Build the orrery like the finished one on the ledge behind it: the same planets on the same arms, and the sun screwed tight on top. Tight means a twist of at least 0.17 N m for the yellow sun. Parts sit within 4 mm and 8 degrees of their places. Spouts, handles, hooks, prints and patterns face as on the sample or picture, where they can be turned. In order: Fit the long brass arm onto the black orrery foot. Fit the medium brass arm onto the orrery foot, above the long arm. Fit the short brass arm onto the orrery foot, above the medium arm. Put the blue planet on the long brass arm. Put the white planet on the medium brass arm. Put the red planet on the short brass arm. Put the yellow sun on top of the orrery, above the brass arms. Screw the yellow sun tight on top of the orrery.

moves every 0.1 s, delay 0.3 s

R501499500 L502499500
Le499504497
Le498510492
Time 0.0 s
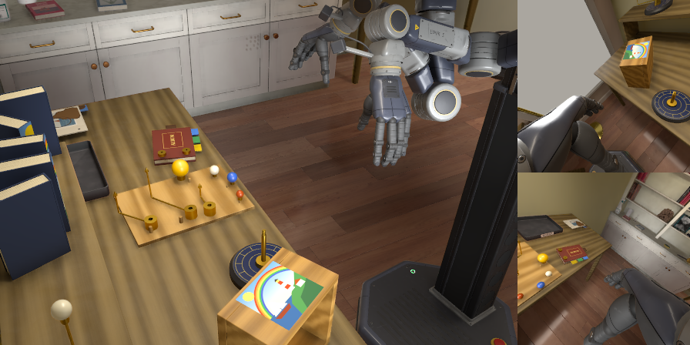C536 R532641557486598485434502575096t515488623i521606624m504606625r487607622l472604602e607647528 L556643474488599508484490598096t515512623i521394624m504394625r487393622l472396602e626616527

L501500499e498513489
L501499496e498509491
L501497490498502501500e499504496
L502493480496503502500e499503497
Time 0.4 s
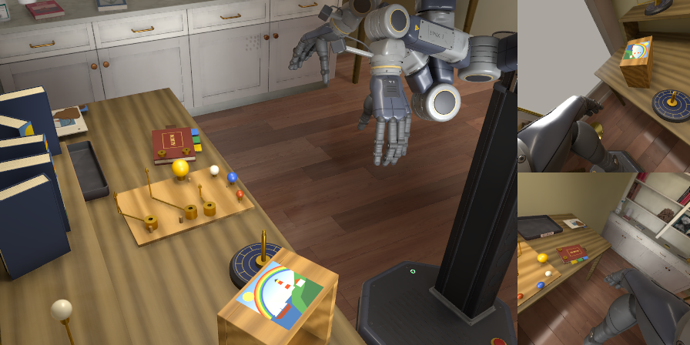C536 R532641557486598485434502575096t515488623i521606624m504606625r487607622l472604602e607647528 L557642474488599508484490598096t515512623i521394624m504394625r487393622l472396602e626618525

L502489469494504504500e497506494
L502486461493505505500
L502485456492506505500
R502499499 L502485453492506505500
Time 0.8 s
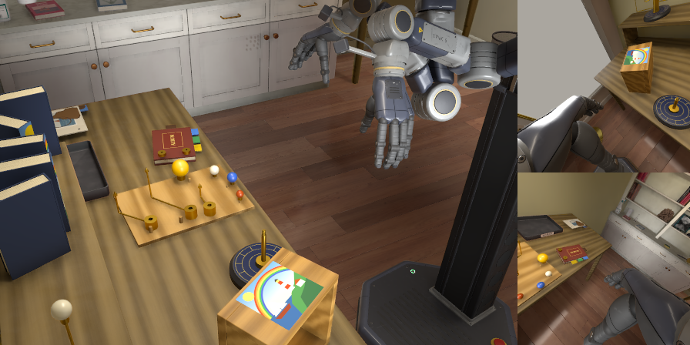C536 R532641557486598485434502575096t515488623i521606624m504606625r487607622l472604602e607647528 L556641468486599504487494599096t515512623i521394624m504394625r487393622l472396602e625621523

L503484453492506506500e492512480
L503484453492506506500e491511480
L502484453491505506500e490508482
L502485453492505507500e488505483
